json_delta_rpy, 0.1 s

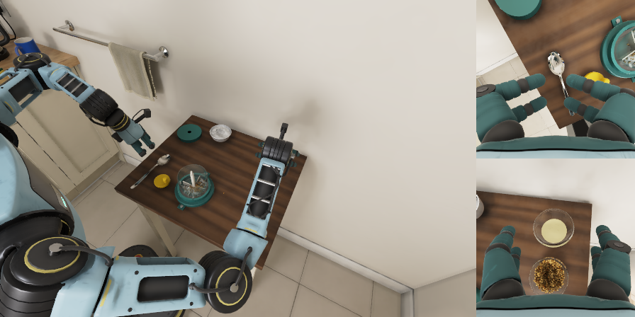R 675 -252 119, 61 28 -74, 40 -92 -1, 112, tips 19 -66 131, 19 66 131, -19 66 131, -19 -66 131. L 398 109 104, 35 -8 -93, -20 -98 1, 24, tips 19 20 109, 19 -20 109, -19 -20 109, -19 20 109. Base. Camera 190 -484 679, 51 42 -75, 67 -74 3

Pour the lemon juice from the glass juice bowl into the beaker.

{"right": {"position": {"x": 8.3, "y": 4.5, "z": -5.8}, "rotation": {"roll": 0.1, "pitch": -0.6, "yaw": 1.3}}, "left": {"position": {"x": 13.3, "y": 3.9, "z": 13.4}, "rotation": {"roll": -0.8, "pitch": -2.6, "yaw": -3.7}, "grip": 0.22}}
